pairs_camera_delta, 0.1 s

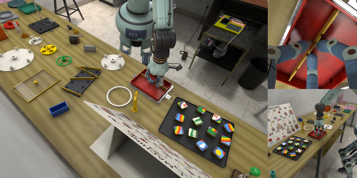R 109 -36 783, -1 59 81, -63 62 -46, 16, tips 0 -16 146, 14 8 146, -14 8 146. Base. Camera 609, 4 -63 -78

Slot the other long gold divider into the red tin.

position x=-2 y=-13 z=-15 grip=-1 thumb thumb_x=+0 thumb_y=+1 thumb_z=+0 index index_x=+0 index_y=+0 index_z=+0 middle middle_x=+0 middle_y=+1 middle_z=+0
